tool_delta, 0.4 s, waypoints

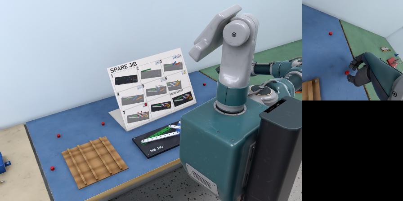R 420 778 1313, 1 100 0, 25 0 97, 20, tips 15 29 124, 24 64 126, 6 65 125, -10 40 66, -22 39 59. Base. Camera 1615, -1 53 85, 100 2 0

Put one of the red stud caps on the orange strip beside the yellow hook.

R504499521500500500501t500500500r500500500l500500500 B500500500
